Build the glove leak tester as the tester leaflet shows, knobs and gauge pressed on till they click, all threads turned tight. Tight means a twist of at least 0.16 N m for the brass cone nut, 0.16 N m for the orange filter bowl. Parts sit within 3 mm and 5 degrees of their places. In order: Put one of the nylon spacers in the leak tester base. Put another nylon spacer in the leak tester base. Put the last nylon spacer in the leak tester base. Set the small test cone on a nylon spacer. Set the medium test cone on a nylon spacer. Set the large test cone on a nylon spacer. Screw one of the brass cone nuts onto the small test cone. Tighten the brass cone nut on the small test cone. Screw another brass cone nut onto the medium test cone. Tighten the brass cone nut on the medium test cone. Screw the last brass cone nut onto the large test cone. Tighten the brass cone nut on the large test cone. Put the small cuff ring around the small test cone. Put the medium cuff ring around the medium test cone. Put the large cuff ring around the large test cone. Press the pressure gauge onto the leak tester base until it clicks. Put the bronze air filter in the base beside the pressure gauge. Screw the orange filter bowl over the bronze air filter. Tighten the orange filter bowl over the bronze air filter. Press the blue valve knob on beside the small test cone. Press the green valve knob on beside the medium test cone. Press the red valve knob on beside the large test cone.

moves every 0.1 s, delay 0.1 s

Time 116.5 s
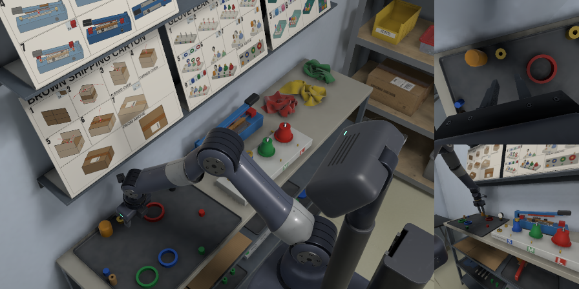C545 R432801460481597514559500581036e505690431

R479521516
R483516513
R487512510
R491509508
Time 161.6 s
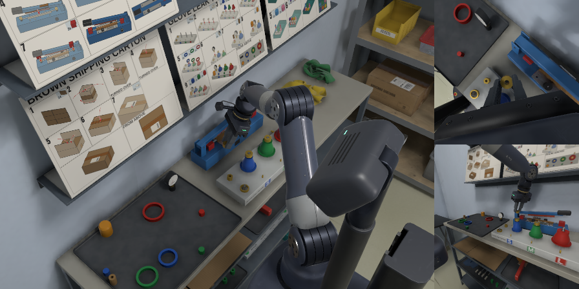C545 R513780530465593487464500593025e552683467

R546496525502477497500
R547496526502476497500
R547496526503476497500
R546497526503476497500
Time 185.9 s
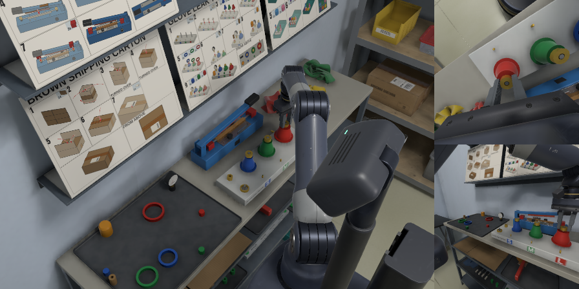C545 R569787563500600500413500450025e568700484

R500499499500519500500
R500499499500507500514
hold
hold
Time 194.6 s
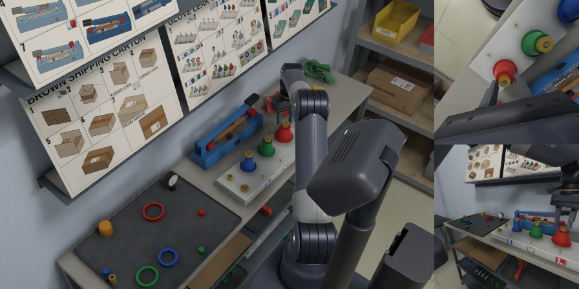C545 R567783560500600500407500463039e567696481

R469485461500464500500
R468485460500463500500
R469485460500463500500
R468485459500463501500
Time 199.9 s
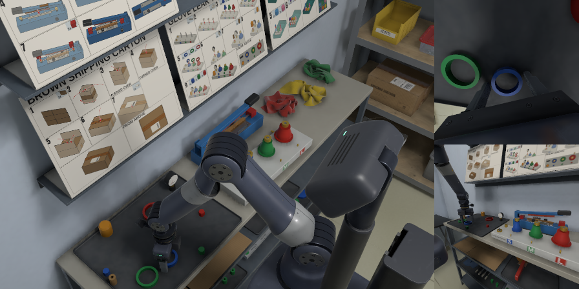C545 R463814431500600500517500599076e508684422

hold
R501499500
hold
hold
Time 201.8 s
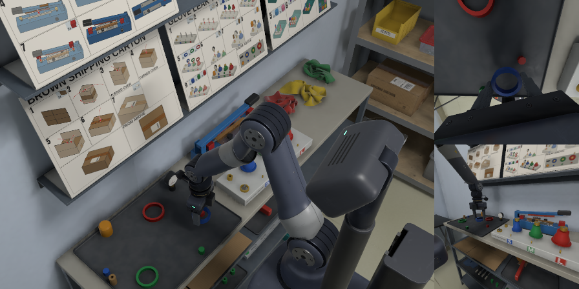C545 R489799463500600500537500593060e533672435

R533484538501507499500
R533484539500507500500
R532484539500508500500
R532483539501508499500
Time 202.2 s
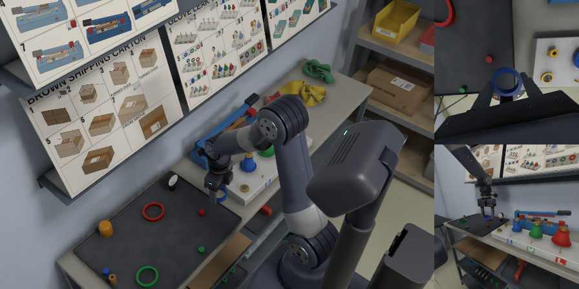C545 R505791482499600499548501588060e542670439

R532484540501507499500
R532486540500507499500
R530488541500508500500
R528490543501507500500
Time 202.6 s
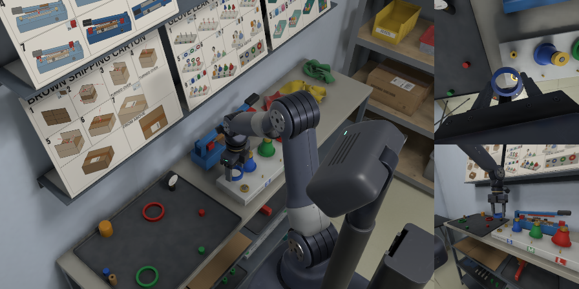C545 R519784499500600500557500582060e549670444

R524493542501507499500
R520497538500506499500
R514499529500504500500
R508499518501503500500
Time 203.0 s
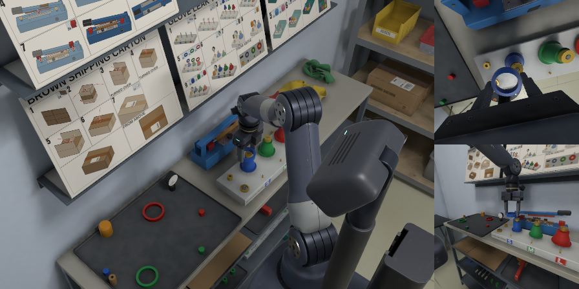C545 R530781518500600500566500575060e552673453

R504499509
hold
R500499499500500500500
R500499499
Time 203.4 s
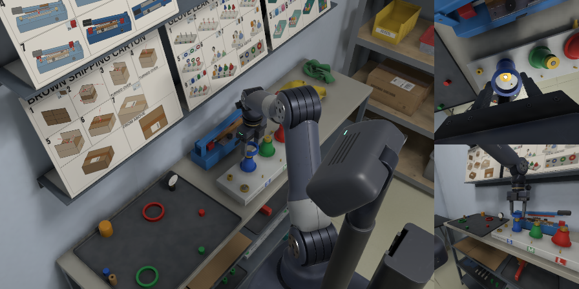C545 R532781523500600500568500574060e553675456

hold
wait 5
R499500498
hold
hold
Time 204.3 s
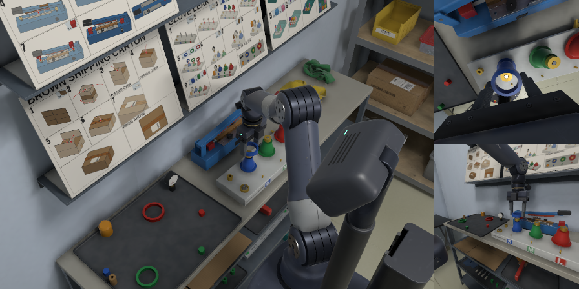C545 R532781522500600500568500574060e553675456

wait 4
R500506500
R500514500
R500523500
R500529500
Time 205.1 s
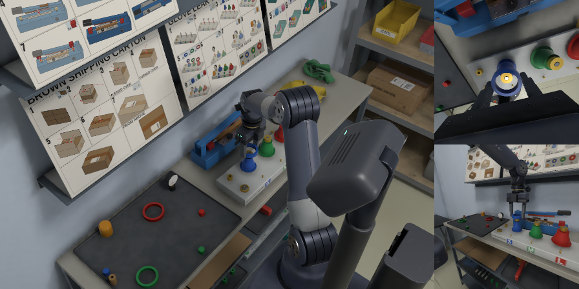C545 R532784523500600500568500574060e552676457

R500527499
R500523499
R500517499
R501513499
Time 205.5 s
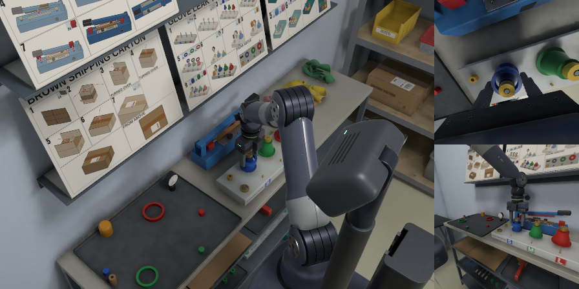C545 R531796523500600500568500574060e550680463

R501510499
R501509500
R500505500
hold
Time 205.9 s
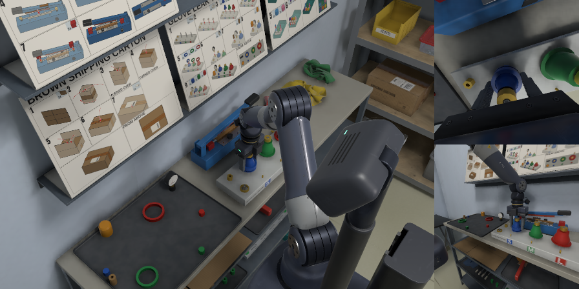C545 R532801523500600500568500574060e550683466

R500500499
hold
R501500499500500500514
hold
hold
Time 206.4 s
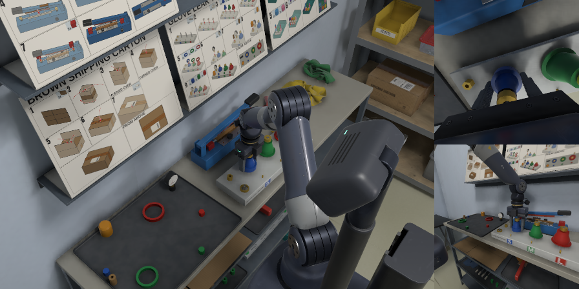C545 R531802523500600500568500574060e549683466

R500499500
hold
hold
hold
R502492498
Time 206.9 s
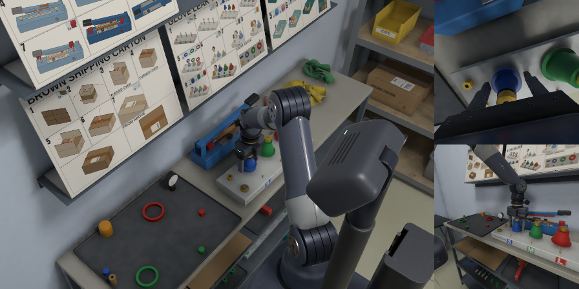C545 R532802523500600500568500574074e549683466

R505485495
R512482488
R518484481500500500509
R511489474500499500500
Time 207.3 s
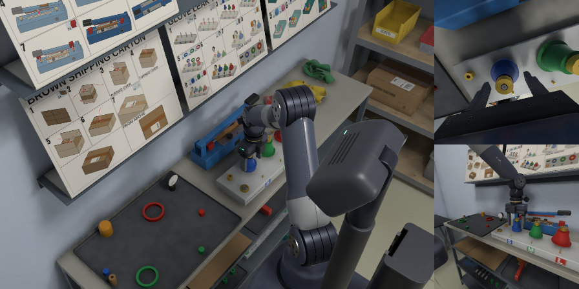C545 R535796519500600500568500574074e552679462

R499493468500498500500
R483498463500497500500
R473501460500497500500
R468503458499497500500
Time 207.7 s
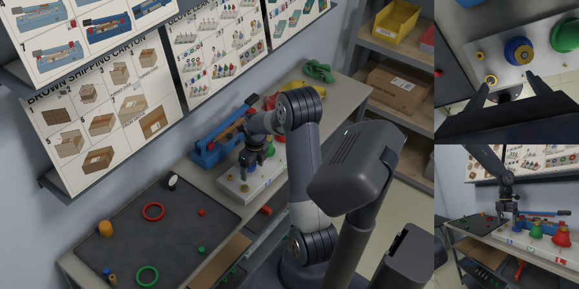C545 R534794507500600501566500575083e553673453

R468503457499497500500
R468503458500496500500
R467503458500496501500
R467503458499496501500
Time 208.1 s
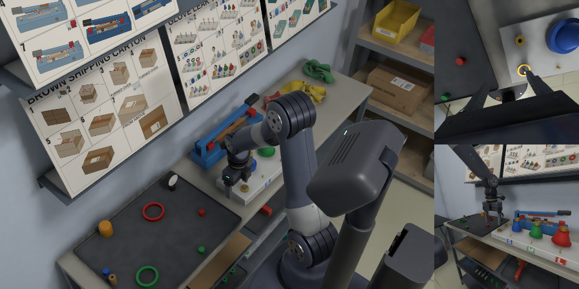C545 R518795486501600501561499579083e547670444

R468503458499496500500
R468503458500497500500
R468503458500497501500
R467503457499496501500
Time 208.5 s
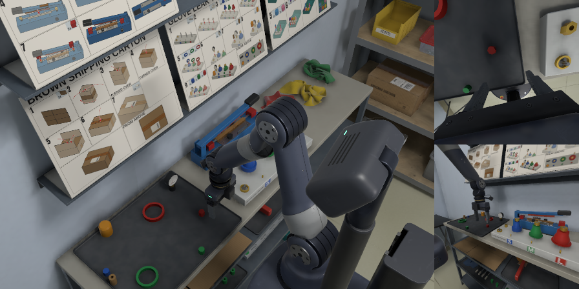C545 R506797470501600501557499582083e540669436

R467503459499496500500
R466504460499497500500
R465504462499497501500
R464504463500496501500
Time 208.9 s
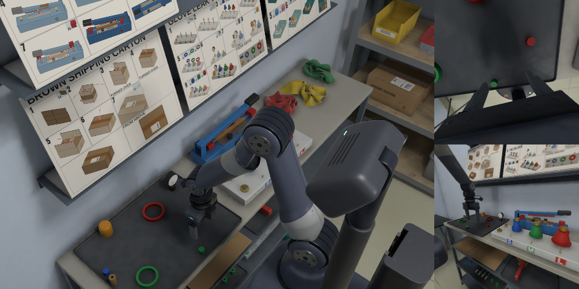C545 R489798450501600500553499585083e532670428

R461505463500496501500
R460505465499496501500
R459505467499497500500
R459505468499497500500
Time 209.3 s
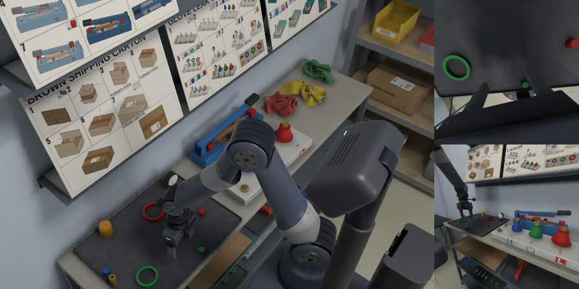C545 R474800435500600501548499588083e523674421

R459505468499496501500
R462505469500496501500
R467504473500497500500
R475503481
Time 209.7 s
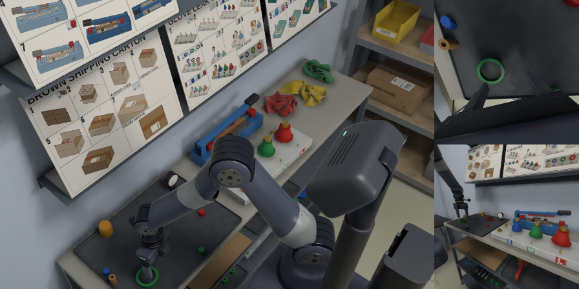C545 R457803421500600501543499590083e512680415

R484502488499499501500
R493500494
hold
hold
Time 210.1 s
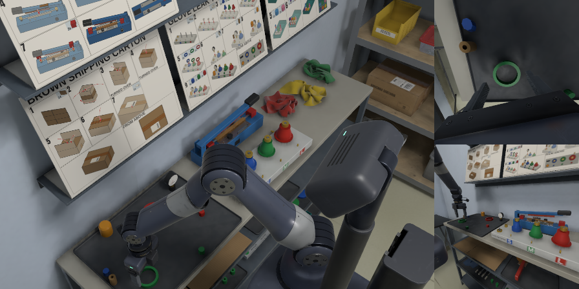C545 R449804414500600500542500591083e507684412

hold
hold
hold
R502499501
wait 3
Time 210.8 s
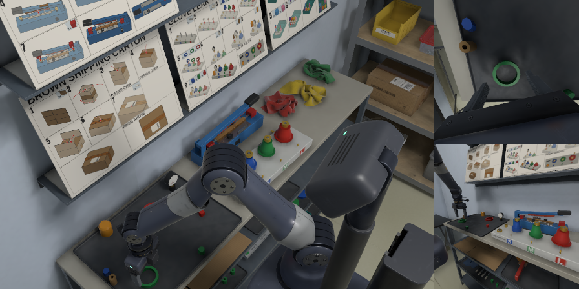C545 R449804414500600500542500591083e507684412

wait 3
R501505501
R500512501
R500517500
R501518500
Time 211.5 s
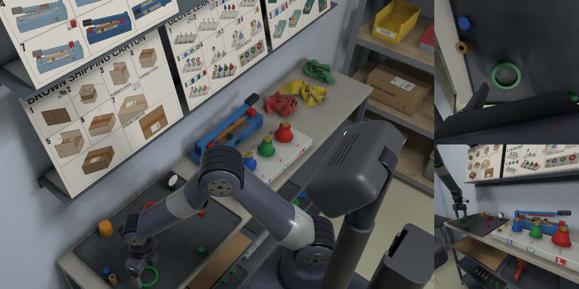C545 R449807415500600500542500591083e506685412

R501515500
R501511500
R501505500
hold
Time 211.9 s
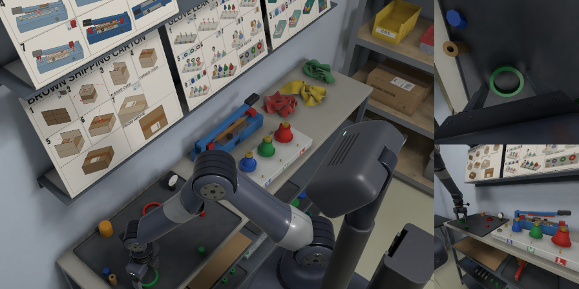C545 R449813415500600500542500591083e502689412

hold
R501499501500500500474
hold
hold
hold
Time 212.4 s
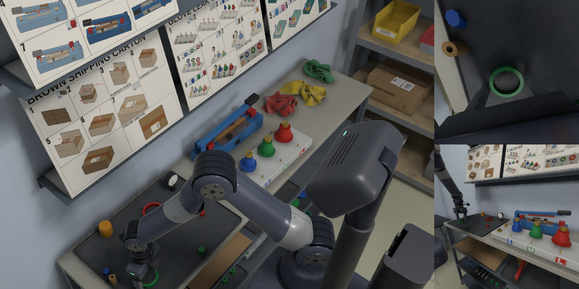C545 R449814415500600500542500591077e502689412

hold
hold
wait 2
R504494504
R509489509
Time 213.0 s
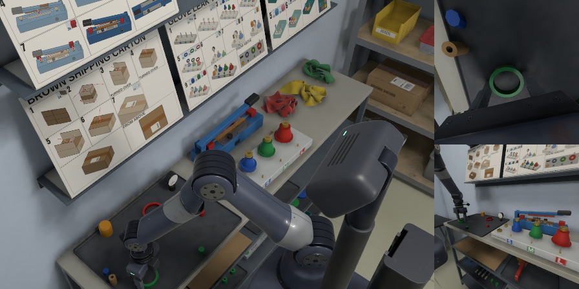C545 R449813415500600500542500591067e502689412

R518487521500502500500
R526487531500503500500
R530486537500503500500
R533486540
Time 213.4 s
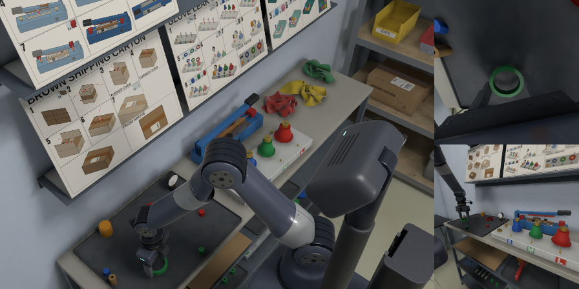C545 R457808425500600499544501590067e508684417

R534486541501502500500
R534486541501503500500
R534486541500503499500
R533486541500503499500
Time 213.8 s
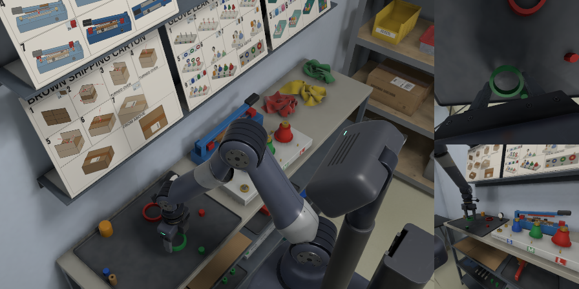C545 R470803441499600500547500588067e518677425

R533486541500503500500
R533487540501503500500
R534486540501503500500
R533486540500503499500
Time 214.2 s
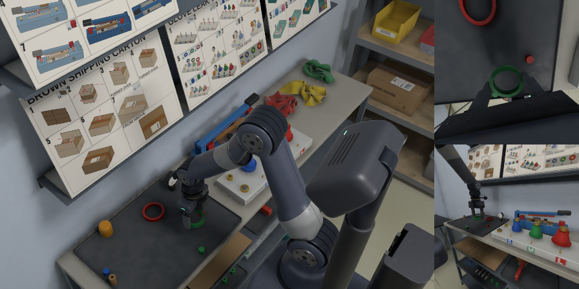C545 R484797459499600500551501586067e529673432

R533486541500503499500
R533487541501503499500
R533486541501503500500
R533486542500503500500
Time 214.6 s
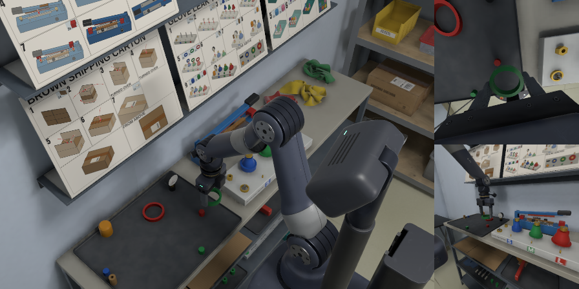C545 R498791477500600500555500584067e539670437

R533486541500503500500
R533486541501503499500
R532487540501503499500
R532487541500503500500
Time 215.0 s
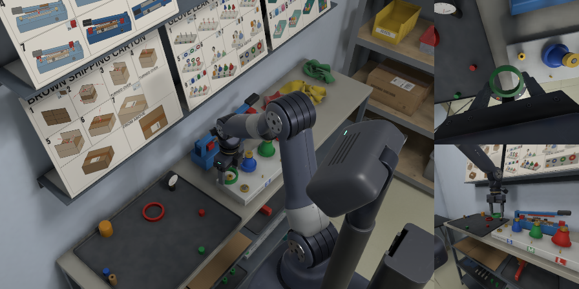C545 R512785495500600500559501581067e546670443

R532487541500503500500
R533488540501503499500
R533490540501503499500
R533493541500503500500
